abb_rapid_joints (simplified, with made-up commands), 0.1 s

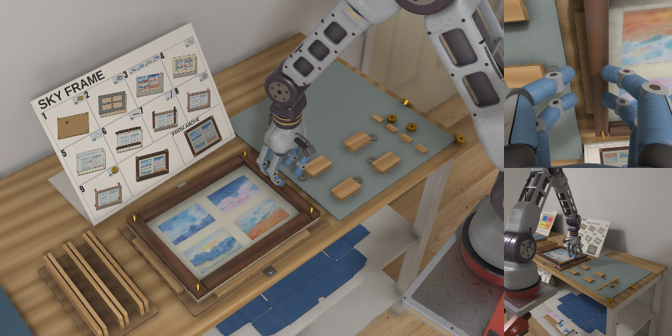R joints -11 32 117 0 31 -66, 759 93 868, -1 0 -100, 23 97 0, 30, tips 19 -22 146, 18 23 146, -18 24 146, -18 -22 146. Torso joints 403. Base. Camera 155 914 1919, 45 -53 -72, -76 -65 0
MoveAbsJ [-11.0,31.9,117.2,0.3,31.2,-66.2], v10, fine, tool0;
g_MoveTo 29.6;
Set_thumb [19.0,-22.3,145.6];
Set_index [18.4,23.3,146.4];
Set_middle [-18.4,23.7,145.7];
Set_ring [-18.4,-22.0,146.0];
Set_torso [403.2];
Set_base [0.0,0.0,0.0];

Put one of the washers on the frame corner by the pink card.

MoveAbsJ [-4.9,29.9,120.8,-0.1,29.2,-56.5], v300, fine, tool0;
g_MoveTo 32.0;
Set_thumb [19.0,-23.1,146.1];
Set_index [18.4,24.2,146.4];
Set_middle [-18.4,23.6,146.3];
Set_ring [-18.4,-23.1,146.0];
Set_base [0.0,0.1,0.0];
